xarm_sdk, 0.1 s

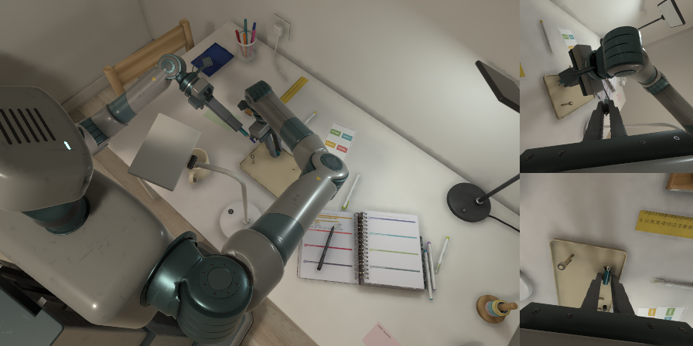R 609 -63 27, -5 -31 -95, 99 -14 0, 22. L 528 39 210, -8 -92 -37, -20 -35 91, 12. Base. Camera 61 -329 1120, 37 22 -90, 53 -85 1
right.set_servo_cartesian([609.3, -62.9, 26.7, -179.8, 18.3, 82.2])
right.set_gripper_position(145)
left.set_servo_cartesian([528.1, 38.7, 209.6, 112.3, -9.0, -8.6])
left.set_gripper_position(81)
base.move(0.0, 0.0, 0.0)

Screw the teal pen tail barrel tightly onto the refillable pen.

right.set_servo_cartesian([609.0, -62.8, 26.7, -179.7, 18.3, 81.7])
right.set_gripper_position(0)
left.set_servo_cartesian([528.1, 38.6, 209.6, 112.2, -9.0, -8.6])
left.set_gripper_position(0)
base.move(0.1, 0.0, 0.0)
